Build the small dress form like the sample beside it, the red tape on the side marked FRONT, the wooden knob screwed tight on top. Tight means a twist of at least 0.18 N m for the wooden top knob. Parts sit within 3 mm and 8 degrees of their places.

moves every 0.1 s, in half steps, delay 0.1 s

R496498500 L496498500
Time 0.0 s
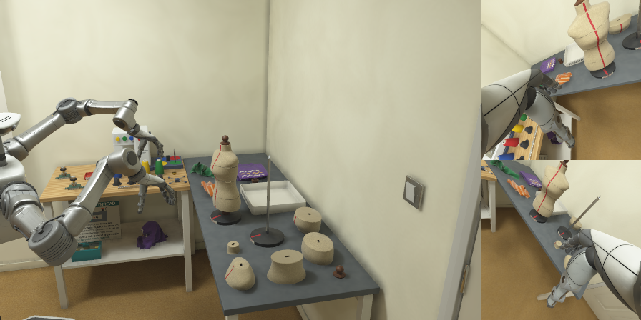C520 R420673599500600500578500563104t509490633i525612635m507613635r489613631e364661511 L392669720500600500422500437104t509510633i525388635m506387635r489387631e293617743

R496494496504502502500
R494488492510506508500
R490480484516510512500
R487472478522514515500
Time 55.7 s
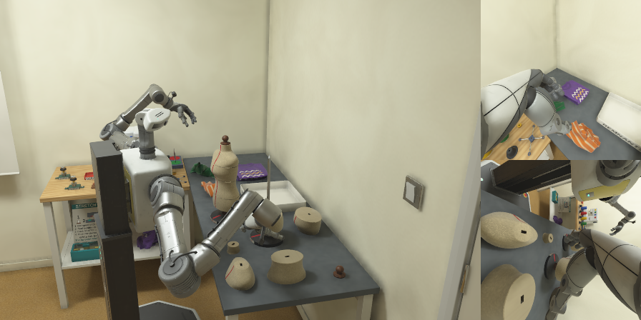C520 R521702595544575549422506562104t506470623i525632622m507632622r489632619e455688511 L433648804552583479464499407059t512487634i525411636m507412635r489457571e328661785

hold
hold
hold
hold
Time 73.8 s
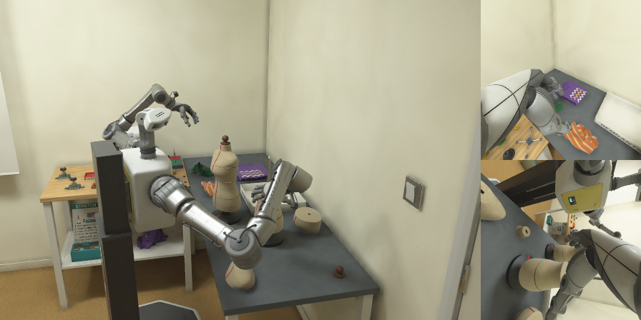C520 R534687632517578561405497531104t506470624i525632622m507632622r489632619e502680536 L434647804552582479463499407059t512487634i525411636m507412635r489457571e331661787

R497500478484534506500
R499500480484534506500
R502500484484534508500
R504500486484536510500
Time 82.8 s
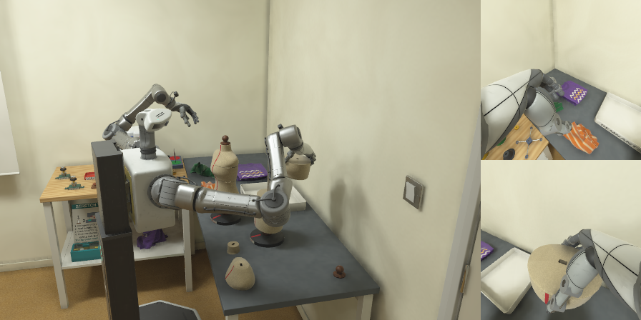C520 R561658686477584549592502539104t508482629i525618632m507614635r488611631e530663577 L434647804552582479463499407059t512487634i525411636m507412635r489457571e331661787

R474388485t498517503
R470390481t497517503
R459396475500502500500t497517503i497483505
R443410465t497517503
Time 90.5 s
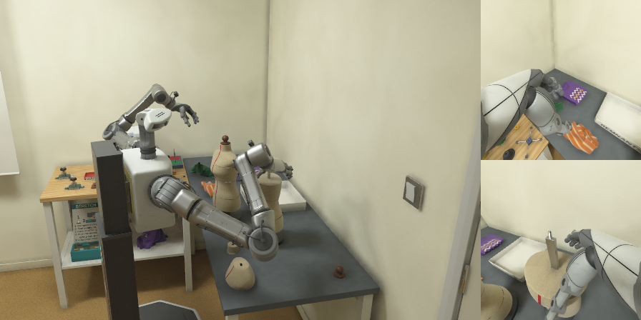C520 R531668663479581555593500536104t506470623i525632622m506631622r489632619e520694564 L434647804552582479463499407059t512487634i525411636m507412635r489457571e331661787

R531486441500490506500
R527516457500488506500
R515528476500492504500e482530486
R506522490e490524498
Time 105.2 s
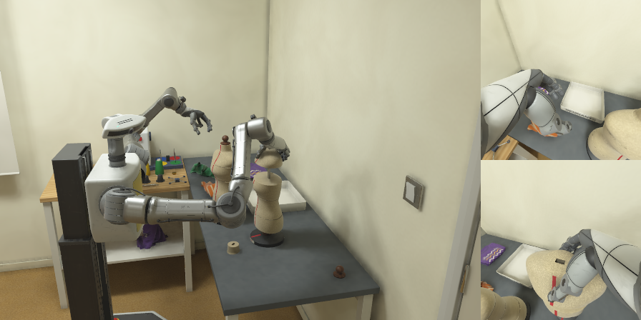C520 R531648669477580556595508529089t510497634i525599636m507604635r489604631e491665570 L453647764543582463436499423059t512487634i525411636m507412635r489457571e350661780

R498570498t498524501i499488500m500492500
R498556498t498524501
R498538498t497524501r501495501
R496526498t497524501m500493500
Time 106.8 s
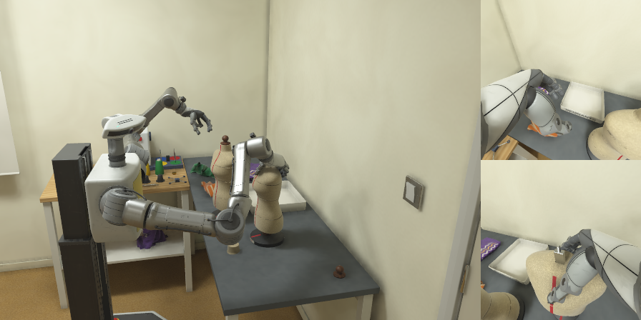C520 R531666669477580556595507529093t509494634i525602636m507606635r489606631e490678567 L453647764543582463436499423059t512487634i525411636m507412635r489457571e350661780

Rt499493498i500509500m500508500r500508499
Rt499491496i500513497m500510497r500510498
Rt499490495i500513495m500510496r500510496
Ri500510495m500507496
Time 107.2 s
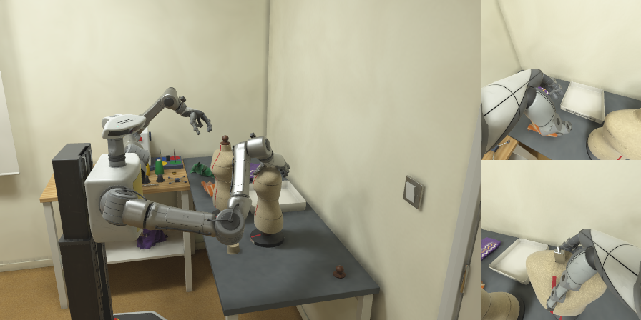C520 R531666669477580556595507529104t508485631i525613635m507615634r489616630e490678567 L453647764543582463436499423059t512487634i525411636m507412635r489457571e350661780

Rt500497498i500510495
hold
Rt500500499
Rt500501499i500505497
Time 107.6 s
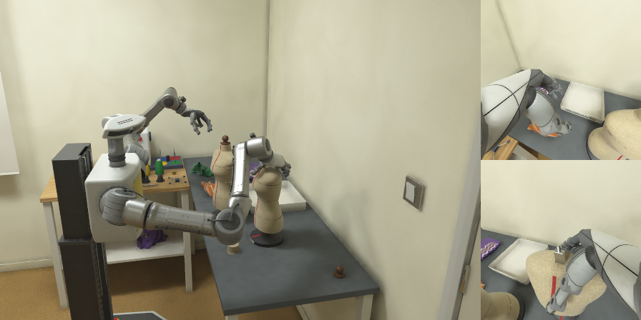C520 R531666669477580556595507529104t508481629i525618632m507620631r489621627e490678567 L453647764543582463436499423059t512487634i525411636m507412635r489457571e350661780

Rt500501500
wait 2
R502486488
R507464474
R515440456
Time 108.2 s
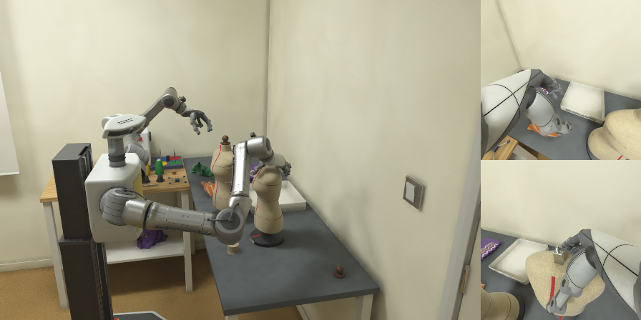C520 R531664668477580556595507529104t508482628i524619632m507620631r489621627e490678567 L453648765543582463436499423059t512487634i525411636m507412635r489457571e350661780

R519424446
R519424446
R515438456
R507462472
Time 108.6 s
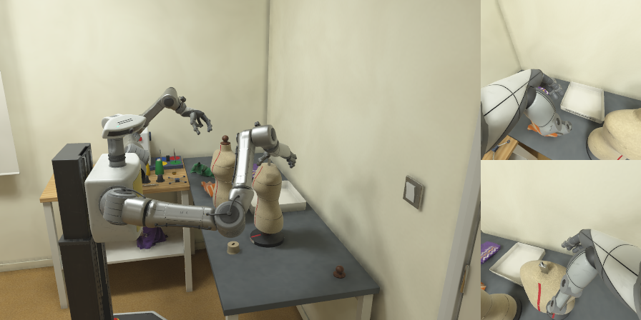C520 R535650658477580556595507529104t508482628i524619632m507620631r489621627e490669563 L453647764543582463436500423059t512487634i525411636m507412635r489457571e350661780

R502482488
hold
hold
hold
Ri501504497
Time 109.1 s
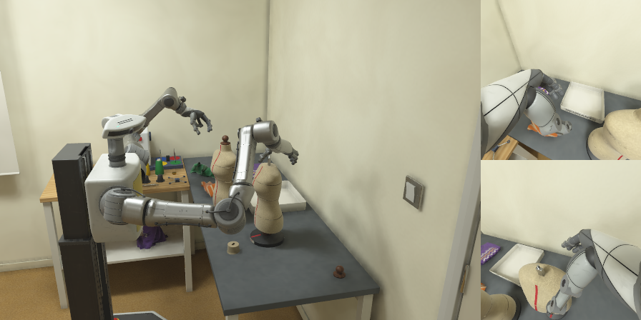C520 R536647656477580556595507529104t508482628i524619632m507620631r489621627e490665562 L453647764543582463436499423059t512487634i525411636m507412635r489457571e350661780

Rt500502501i501501499m500499501r499492502
Rt500504503i501497501m500496502r498456498
Rt501508505i501495502m500494504r499432475
Ri501497501m500494503r501439450
Rt501504502m500496502r500468450
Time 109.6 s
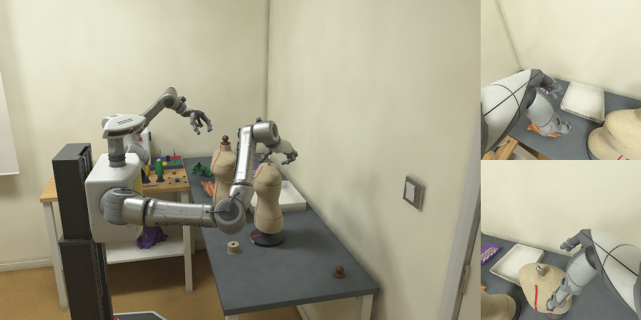C520 R536647656477580556595507529104t508487632i525612635m507616634r489561613e490665562 L453647764543582463436499423059t512487634i525411636m507412635r489457571e350661780

Rm500498501r501491474
Ri500503499r501499490
Rr501500495
R492502484t500503501i500500499m500496500
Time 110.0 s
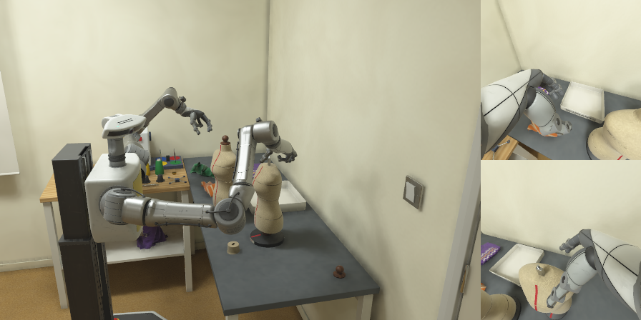C520 R536647656477580556595507529104t509490633i526610636m507613635r489543574e490665562 L453647764543582463436499423059t512487634i525411636m507412635r489457571e350661780

R477506463t501507501i500495500m500492500
R462512439t502510501i500493500m500490500
R450518419t502510500i500495498m500489500
R444530411500500500500t501507499i500497498m500495500
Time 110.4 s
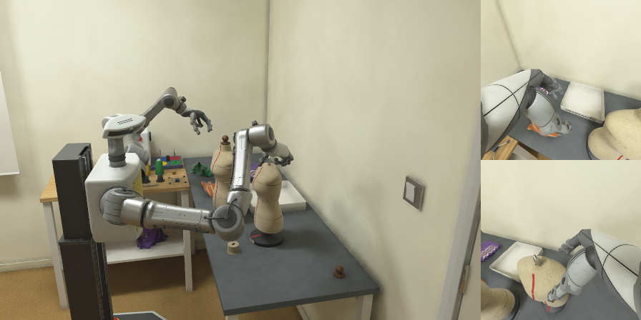C520 R531649648478580556596507529088t510499634i525602637m507604635r490543571e489668556 L453647764543582463436499423059t512487634i525411636m507412635r489457571e350661780

R442544413498500500500t500502500i500501499m500496500e468544413
R446562429t500501500i500498500
R455582451496500500500t500503500i500498500
R463596475494502498500t500510500i500495500m500496500r500501498
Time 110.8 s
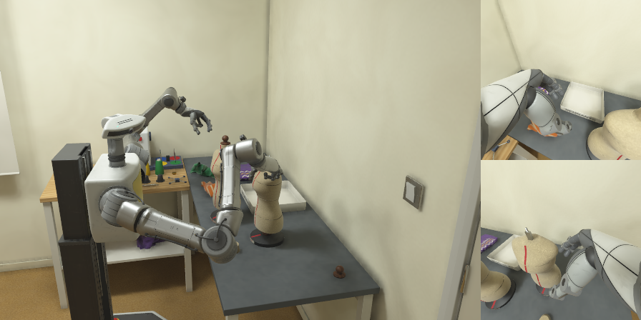C520 R520660632479580556596506528080t511503634i525600636m507598635r490543571e483678538 L453647764543582463436499423059t512487634i525411636m507412635r489457571e350661780

R470604499488504496500t500501500i500499500m500499500r500500501
R470604513484504494500t500497500r500500501
R466604519482504494500
R460602517482506492500m500501500
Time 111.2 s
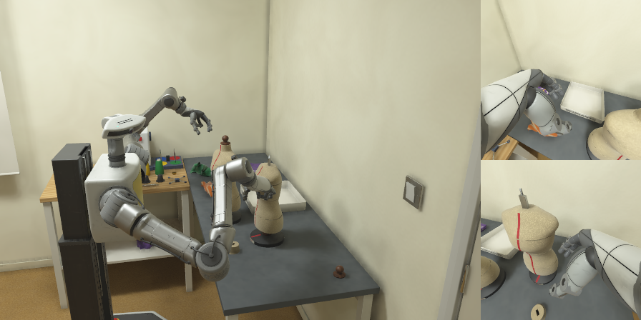C520 R514681632483586549597505525076t511505634i525598636m507597635r490543571e478690533 L453647765543582463436499423059t512487634i525411636m507412635r489457571e350661780

R456600515482506492500
R450596511484506492500
R446596511486504494500
R444594509486504494500
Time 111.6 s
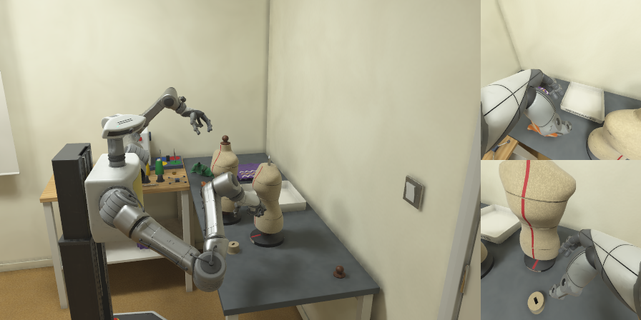C520 R506702635490592539598502520077t511504634i525598636m507598635r490543571e474700534 L453647764543582463436499423059t512487634i525411636m507412635r489457571e350661780

R444588507486504494500
R452574505488504496500
R464556503492502496500
R476534503
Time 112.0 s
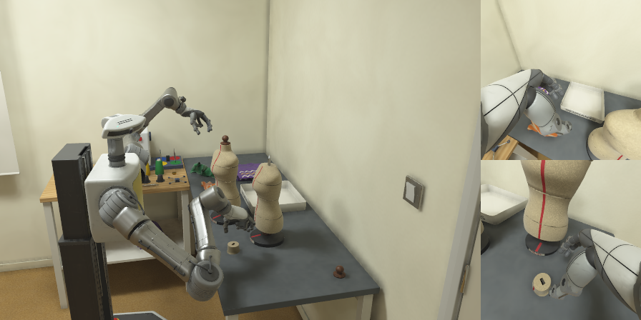C520 R496719637495595531599500517077t511504634i525598636m507598635r490543571e470711536 L453647764543582463436499423059t512487634i525411636m507412635r489457571e350661780

R488514500498500500500
hold
hold
hold
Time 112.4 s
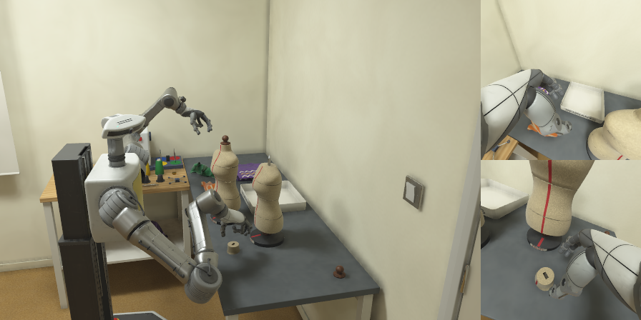C520 R494723637495595530599500517077t511504634i525598636m507598635r490543571e469714537 L453647764543582463436499423059t512487634i525411636m507412635r489457571e350661780

R498526506
R498554514
R497576520
R495574520500500498500
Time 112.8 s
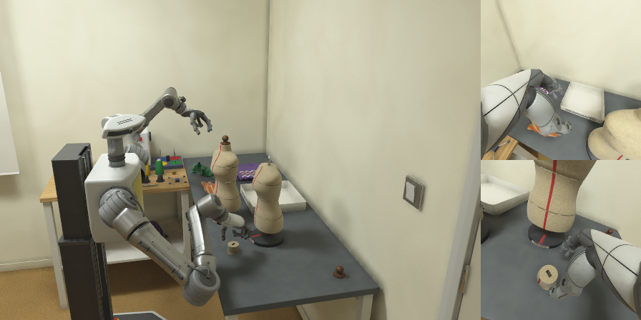C520 R494730639495595529599500517077t511504634i525598636m507598635r490543571e467717538 L453647764543582463436499423059t512487634i525411636m507412635r489457571e350661780

R494564516
R496544510e486518504
R498522504
hold
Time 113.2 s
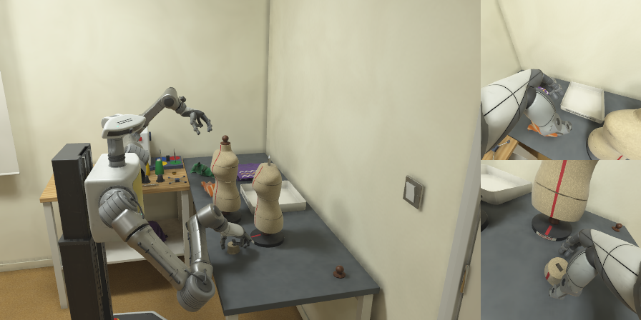C520 R493742642495596529599500517077t511504634i525598636m507598635r490543571e462724540 L453647764543582463436499423059t512487634i525411636m507412635r489457571e350661780

hold
R498498498
Rt500501500i500499500m500498500
Rt501504500i500496500m500495500
Rm500495500
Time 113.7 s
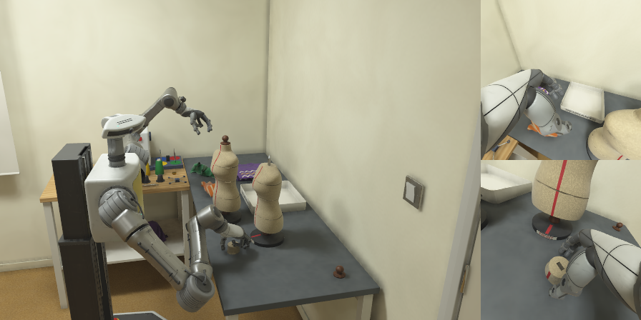C520 R493742643495596529599500517076t511505634i525597636m507597635r490543571e462725540 L453647764543582463436499423059t512487634i525411636m507412635r489457571e350661780

Rt501504500i500495500m500495500
Rt501504500i500495500m500495500
Rt501504500i500495500m500495500
Rt501504500i500495500m500495500
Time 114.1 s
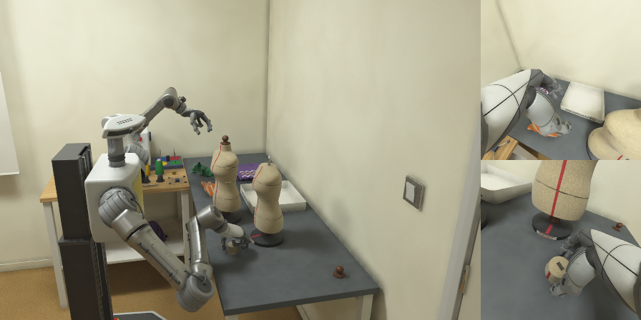C520 R493742643495596529599500517064t512510634i525591635m507590635r490543571e462725540 L453647764543582463436499423059t512487634i525411636m507412635r489457571e350661780

Rt501504500i500495500m500495500
Rt501504500i500495500m500495500
Rt501504500i500495500m500495500
Rt501504500i500495500m500495500
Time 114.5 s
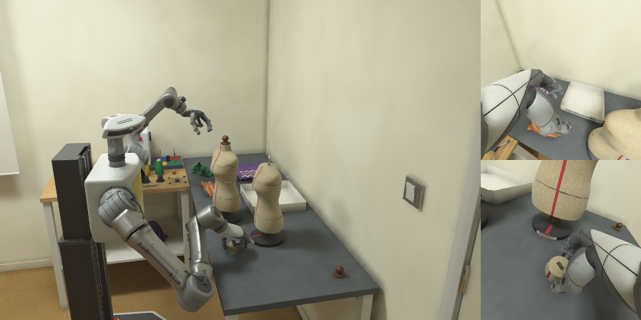C520 R493742643495596529599500517053t513515634i525585636m507584635r490543571e462725540 L453647764543582463436499423059t512487634i525411636m507412635r489457571e350661780

Rt500499500i500495500m501500500
Ri500495500m500501500
Rt500507499i500498499m500497499r500500499
Rt501516498i500496499m499493498r500500497
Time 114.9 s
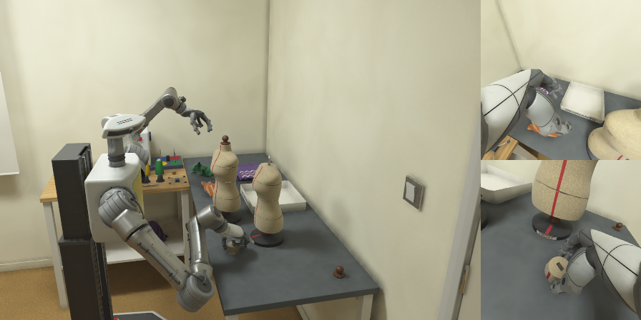C520 R493742643495596529599500517052t512513634i525580636m507583635r490543571e462725540 L453647764543582463436499423059t512487634i525411636m507412635r489457571e350661780

Rt502521498i499494499m500491498
Rt501518498i499492499r500500497
Rt501518498i499490499m500490498r500500497
Rt501517497r500500497
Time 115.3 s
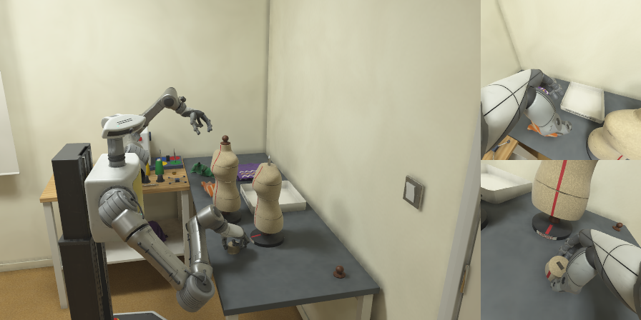C520 R493742643495596529599500517048t513517634i526581635m507582635r490543568e462725540 L453647764543582463436499423059t512487634i525411636m507412635r489457571e350661780

Rt501517497r500500497
Rt501518497i499491498r500500497
R498494498t501518497r500501497
R498468498t501518497r500501497
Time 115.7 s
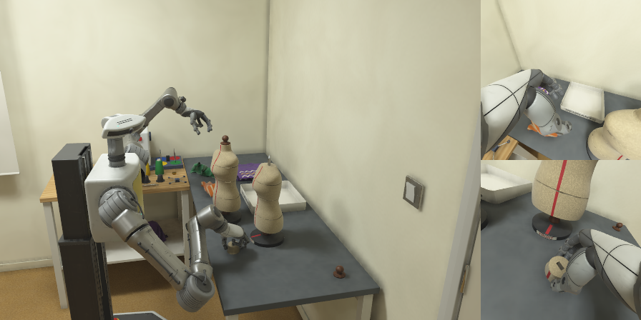C520 R493742642495596529599500517048t513516634i526580636m507581635r490544564e462725540 L453647764543582463436499423059t512487634i525411636m507412635r489457571e350661780

R500438500500498500500t501518497
R502410502500494500500t501518498r499501498
R506390506500490500500t501518498e554434519
R508380506500488500500t501518497r500502499e556424519
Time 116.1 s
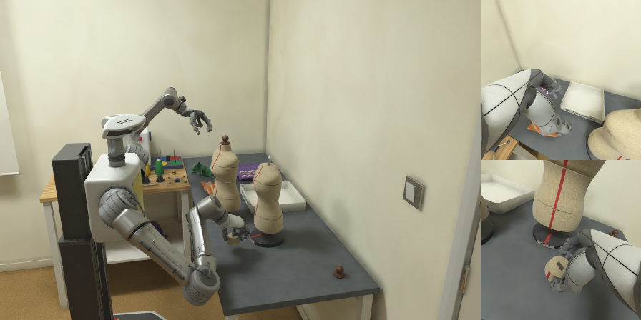C520 R493729643495595529598500519048t513516634i526580635m507581635r489545561e467720541 L453647764543582463436499423059t512487634i525411636m507412635r489457571e350661780

R508380508500486500500t501519497e553422521
R508380508500486500500t501519497r500501500e549418521
R508380510500486500500t501519497
R508380510500484502500t501519497
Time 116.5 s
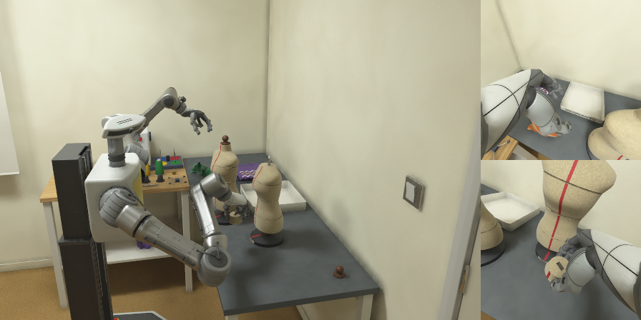C520 R495704645492596528596500528048t513516634i526580635m507581635r489547560e478704545 L453647764543582463436499423059t512487634i525411636m507412635r489457571e350661780

R510380512500482502500t501519497
R510380512500482500500t501519497e532398513
R512382514500482500500t501519497e526386505
R512380516502482500500t501519497e520396513
